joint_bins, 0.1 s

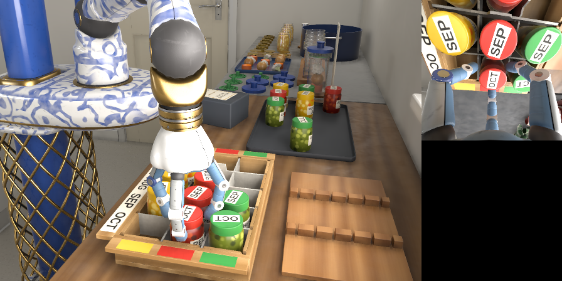R joints 39 68 -35 49 35 71 -43, 447 -503 75, 2 -1 -100, 92 -40 2, 58, tips 0 -36 147, 33 19 146, -31 19 147. Torso joints 581. Base. Camera 612 -1012 427, -22 89 -39, 97 24 0

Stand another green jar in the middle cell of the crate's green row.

128 126 128 128 127 130 128 104 128 128 128 128 128 128 128 128 128 128 128 128 128
